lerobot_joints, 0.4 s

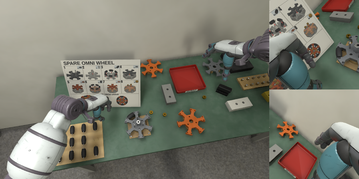R joints 104 62 -38 115 -112 98 -140, 704 -342 1104, 0 0 -100, 100 0 0, 119, tips 21 -14 152, 30 130 154, 6 130 155. L joints 119 56 -81 100 98 -62 -2, 753 196 918, -17 -6 -98, -68 73 8, 20, tips 21 -30 153, 23 -86 154, 9 -55 93. Torso joints 325. Base. Camera 397 148 1687, 48 -16 -86, -36 -93 -3
{"right_j1.pos": 104.1, "right_j2.pos": 61.6, "right_j3.pos": -38.4, "right_j4.pos": 115.0, "right_j5.pos": -112.2, "right_j6.pos": 98.1, "right_j7.pos": -139.7, "right_grip.pos": 100, "right_thumb_x.pos": 21.4, "right_thumb_y.pos": -13.7, "right_thumb_z.pos": 151.9, "right_index_x.pos": 29.9, "right_index_y.pos": 129.6, "right_index_z.pos": 153.6, "right_middle_x.pos": 5.7, "right_middle_y.pos": 130.3, "right_middle_z.pos": 154.5, "left_j1.pos": 118.7, "left_j2.pos": 56.1, "left_j3.pos": -81.5, "left_j4.pos": 100.4, "left_j5.pos": 98.4, "left_j6.pos": -62.3, "left_j7.pos": -1.8, "left_grip.pos": 17, "left_thumb_x.pos": 21.5, "left_thumb_y.pos": -29.7, "left_thumb_z.pos": 152.9, "left_index_x.pos": 22.9, "left_index_y.pos": -86.0, "left_index_z.pos": 154.2, "left_middle_x.pos": 8.9, "left_middle_y.pos": -54.7, "left_middle_z.pos": 92.7, "t1.pos": 325.4, "forward.pos": 0.0, "left.pos": 0.0, "turn_left.pos": 0.0}

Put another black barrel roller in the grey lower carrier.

{"right_j1.pos": 104.2, "right_j2.pos": 61.5, "right_j3.pos": -38.4, "right_j4.pos": 115.0, "right_j5.pos": -112.2, "right_j6.pos": 98.2, "right_j7.pos": -139.8, "right_grip.pos": 100, "right_thumb_x.pos": 21.4, "right_thumb_y.pos": -13.7, "right_thumb_z.pos": 151.9, "right_index_x.pos": 30.0, "right_index_y.pos": 129.5, "right_index_z.pos": 153.6, "right_middle_x.pos": 5.7, "right_middle_y.pos": 130.2, "right_middle_z.pos": 154.5, "left_j1.pos": 113.8, "left_j2.pos": 56.0, "left_j3.pos": -75.5, "left_j4.pos": 90.8, "left_j5.pos": 113.6, "left_j6.pos": -71.6, "left_j7.pos": -44.0, "left_grip.pos": 17, "left_thumb_x.pos": 21.7, "left_thumb_y.pos": -29.7, "left_thumb_z.pos": 152.9, "left_index_x.pos": 22.8, "left_index_y.pos": -86.1, "left_index_z.pos": 154.1, "left_middle_x.pos": 8.9, "left_middle_y.pos": -54.6, "left_middle_z.pos": 92.8, "t1.pos": 324.8, "forward.pos": 0.0, "left.pos": 0.0, "turn_left.pos": 0.0}
